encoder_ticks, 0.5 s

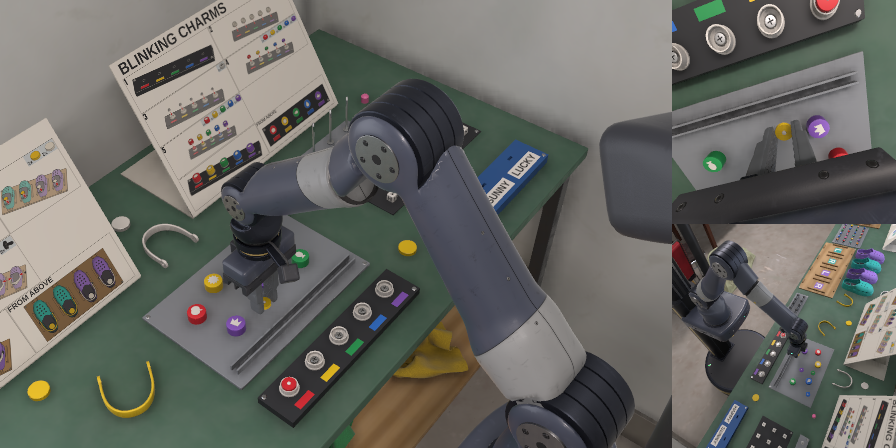R joints 2 48 81 0 52 -2, 553 -18 854, -1 0 -100, 0 100 0, 20. Torso joints 490. Base. Camera -52 570 1874, 43 -55 -71, -79 -62 0
2074,2595,2964,2051,2639,2022,20,490,0,0,2048

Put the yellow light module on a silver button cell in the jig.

2048,2476,3216,2051,2510,2048,15,490,0,0,2048
